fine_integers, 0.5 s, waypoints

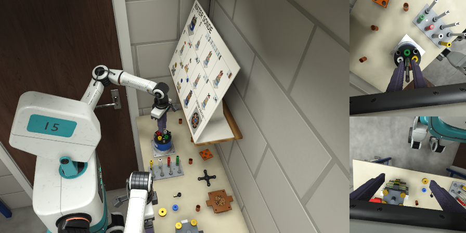R 295 -195 262, 0 0 -100, 0 100 0, 128. L 466 310 166, -1 0 -100, -68 -74 0, 21. Base. Camera 280 -642 1254, 18 67 -72, 97 -25 1
29488,-19496,26194,5,-31412,-16,12800,46586,30969,16582,29242,-11410,-80,2077,0,0,0

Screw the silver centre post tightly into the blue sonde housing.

29498,-19476,26202,6,-31416,-12,12800,46544,30977,16601,29284,-11307,-69,0,13,1,0
